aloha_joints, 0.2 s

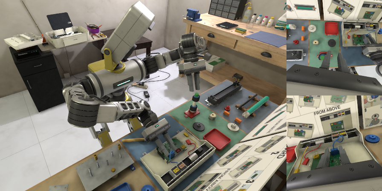R joints 115 13 -118 123 -143 88 123, 483 -28 896, 92 -2 -40, -2 -100 0, 30. L joints 123 62 -79 123 -76 96 50, 377 211 1038, 45 -12 -88, -26 -97 0, 22. Torso joints 256. Base. Camera 741 -373 1503, -61 49 -62, 61 79 1
[2.147, 1.083, -1.381, 2.144, -1.319, 1.671, 0.865, 0.20, 2.006, 0.226, -2.066, 2.147, -2.503, 1.530, 2.149, 0.27, 0.256, 0.000, 0.000, 0.000]

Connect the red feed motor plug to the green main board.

[2.145, 1.084, -1.382, 2.147, -1.321, 1.669, 0.866, 0.20, 2.025, 0.235, -2.040, 2.177, -2.467, 1.548, 2.141, 0.27, 0.256, 0.000, 0.000, 0.000]
